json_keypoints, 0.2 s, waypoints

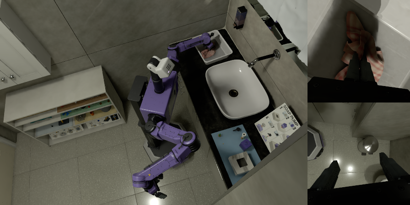R 192 -570 321, 43 1 -90, 65 -70 30, 94. L 277 799 33, 19 29 -94, 83 -56 0, 7. Base. Camera 393 -696 1705, -25 43 -87, 95 27 -14
{"right": {"points": [139.7, -571.1, 428.8, 155.0, -530.0, 303.4, 228.7, -609.7, 338.1]}, "left": {"points": [254.5, 765.0, 145.6, 288.8, 791.8, 32.9, 266.2, 806.9, 33.0]}, "base": [0.0, 0.0, 0.000]}

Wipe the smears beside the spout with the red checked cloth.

{"right": {"points": [139.9, -571.1, 428.9, 155.2, -529.9, 303.6, 229.0, -609.6, 338.2]}, "left": {"points": [254.6, 765.0, 145.5, 304.3, 781.5, 32.8, 250.6, 817.3, 32.9]}}
